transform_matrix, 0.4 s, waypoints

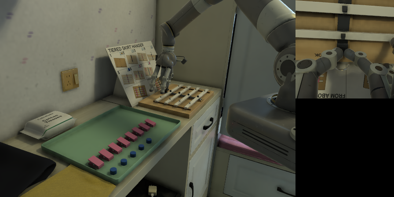R 717 -34 69, 0 3 -100, -49 87 3, 1, tips 0 -15 176, 30 94 177, 0 9 179, -30 95 176. Base. Camera -228 649 418, 80 -49 -34, -51 -86 2
matrix: -0.873 -0.488 -0.003 0.717 -0.488 0.872 0.029 -0.034 -0.012 0.027 -1.000 0.069; gripper: 0.001; thumb: 0.000 -0.015 0.176; index: 0.030 0.094 0.177; middle: 0.000 0.009 0.179; ring: -0.030 0.095 0.176
base: 0.000 0.000 0.000

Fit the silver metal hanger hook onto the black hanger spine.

matrix: -0.873 -0.488 -0.003 0.718 -0.488 0.873 0.029 -0.034 -0.012 0.027 -1.000 0.063; gripper: 0.000; thumb: 0.000 -0.009 0.174; middle: 0.000 -0.002 0.174
